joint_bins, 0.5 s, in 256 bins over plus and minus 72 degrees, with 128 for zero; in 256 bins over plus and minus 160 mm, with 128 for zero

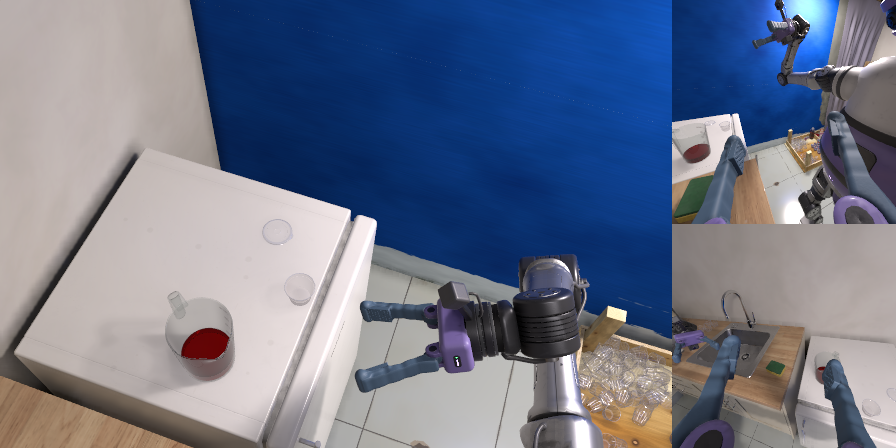R joints 43 76 26 140 -86 83 59, 342 -312 499, 90 33 -29, 22 -91 -36, 100. L joints 56 29 -36 94 -45 79 -38, 430 51 352, -43 -90 -7, -87 40 29, 100. Torso joints 266. Camera 299 10 1271, 15 -51 -84, -94 -33 3

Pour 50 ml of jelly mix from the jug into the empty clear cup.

123 124 127 127 124 130 123 153 128 128 128 128 128 128 128 255 128
